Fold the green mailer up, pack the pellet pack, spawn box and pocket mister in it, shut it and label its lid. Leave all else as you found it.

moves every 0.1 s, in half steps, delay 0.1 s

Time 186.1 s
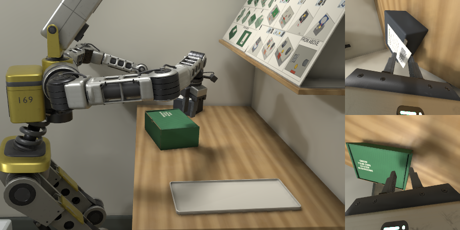C518 R521609589494598520561520423035e498562511 L513623711583555500447579532032e399572699

hold
hold
hold
L500500500500500500488
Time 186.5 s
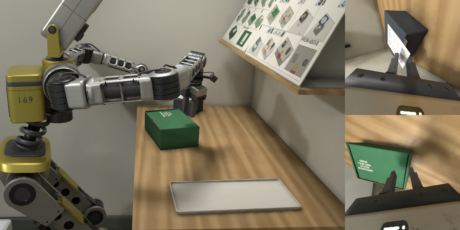C518 R521609589494598520561520423035e498562512 L513623711583555500448579532021e399572699

hold
hold
R500500500
L498504499502500501495
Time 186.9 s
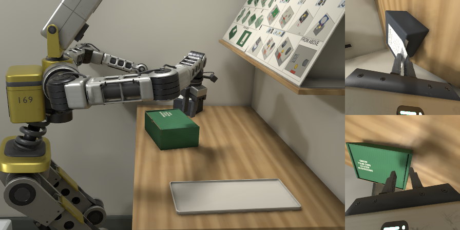C518 R521609589494598520561520423035e498562511 L513623711583555500448579532009e399572699

hold
hold
hold
hold
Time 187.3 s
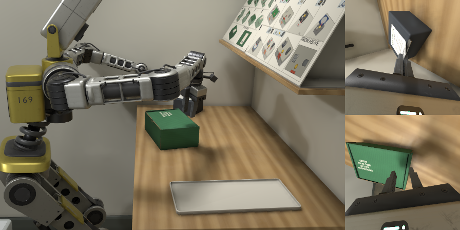C518 R521609589494598521561520423035e498562511 L514621711585553500449580532002e399572699

hold
hold
hold
hold
hold
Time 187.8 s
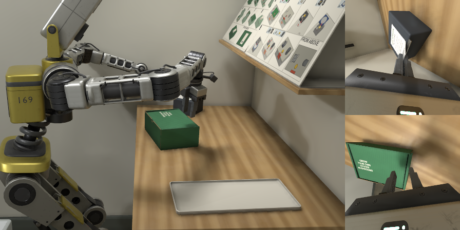C518 R521609589494598521561520423035e498562511 L514621711585553500450580532002e399572699

hold
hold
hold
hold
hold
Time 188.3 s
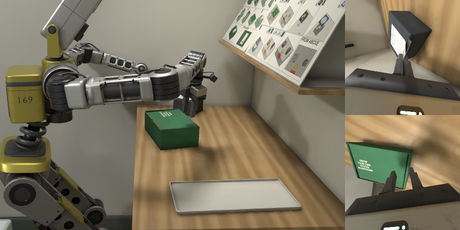C518 R521609589494598521561520423035e498562511 L514621711585553500450580532002e399572699

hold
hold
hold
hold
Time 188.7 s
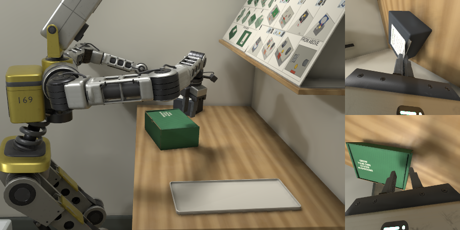C518 R521609589494598521561520423035e498562511 L514621711585553500450580532002e399572699

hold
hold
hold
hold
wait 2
